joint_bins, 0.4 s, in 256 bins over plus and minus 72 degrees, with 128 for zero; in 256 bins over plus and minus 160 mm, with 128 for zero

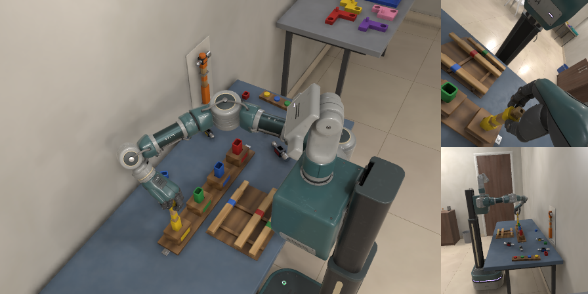R joints 93 -4 -100 60 -50 103 59, 457 130 199, -2 1 -100, -99 -10 1, 18, tips 15 31 124, 24 64 125, 7 64 126, -10 43 56, -22 42 51. Torso joints 616. Base. Camera -130 646 1304, 39 -54 -74, -83 -55 -4

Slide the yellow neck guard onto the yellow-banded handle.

127 128 130 128 126 129 129 62 127 116 131 128 135 130 128 136 130 128 128 128 128 128 128 128 128 128 128
